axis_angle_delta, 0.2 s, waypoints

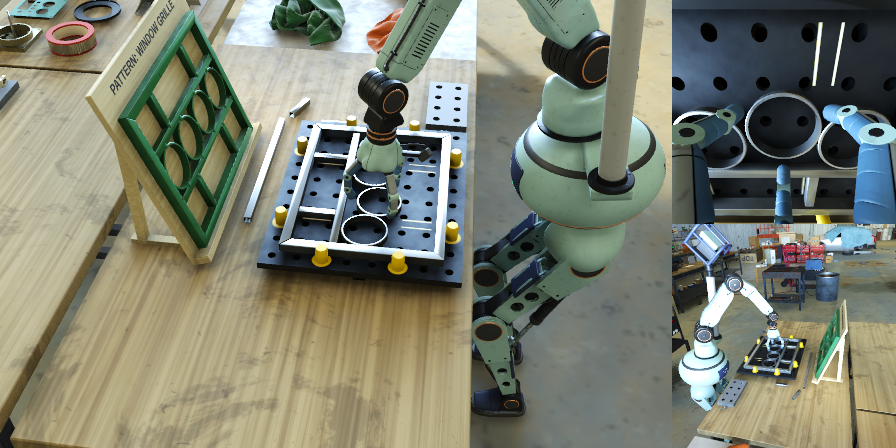R 362 245 71, 0 0 -100, 50 86 0, 99, tips 0 -58 147, 50 28 147, -50 28 147. Base. Camera 270 1486 1098, 11 -74 -67, -99 -14 -1

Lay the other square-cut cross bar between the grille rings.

position: 0.0 0.0 1.0; rotation: -0.38 0.92 0.07 0.1; gripper: 10.0; thumb: 0.0 0.0 0.0; index: 0.0 0.0 0.0; middle: 0.0 0.0 0.0
base: 0.0 0.0 0.0
